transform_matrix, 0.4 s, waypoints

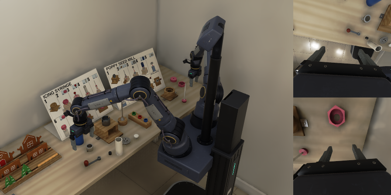R 368 -545 854, -1 0 -100, 4 -100 0, 66. L 400 500 1043, 0 0 -100, 0 -100 0, 110. Base. Camera -676 1398 2322, 49 -64 -59, -80 -60 1
right matrix: 0.999 0.035 -0.006 0.368 0.035 -0.999 0.003 -0.545 -0.006 -0.003 -1.000 0.854; gripper: 0.066
left matrix: 1.000 0.000 -0.001 0.400 0.000 -1.000 0.001 0.500 -0.001 -0.001 -1.000 1.043; gripper: 0.110
base: 0.000 0.000 0.000

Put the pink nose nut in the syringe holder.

right matrix: 0.991 -0.132 -0.002 0.444 -0.132 -0.991 -0.002 -0.540 -0.002 0.002 -1.000 0.862; gripper: 0.073
left matrix: 1.000 0.000 -0.001 0.400 0.000 -1.000 0.000 0.500 -0.001 0.000 -1.000 1.043
base: 0.000 0.000 0.001
